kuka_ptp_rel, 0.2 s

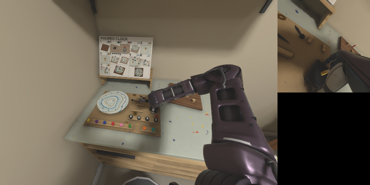R joints 106 47 -137 113 50 -71 123, 494 -260 22, -1 -1 -100, 73 -68 0, 48, tips 12 -2 104, 13 80 105, 5 37 62, -8 34 56, -18 33 50. Torso joints 600. Base. Head -18 41. Camera 131 -28 530, 72 -23 -66, -30 -95 0

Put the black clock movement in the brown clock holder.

PTP_REL {A1 -0.03, A2 -0.08, A3 0.07, A4 -0.22, A5 0.10, A6 0.07, A7 -0.14}
GRIP(40.2)
SET_thumb({thumb_x 0.0, thumb_y 4.9, thumb_z 0.0})
SET_index({index_x 0.0, index_y -6.0, index_z 0.0})
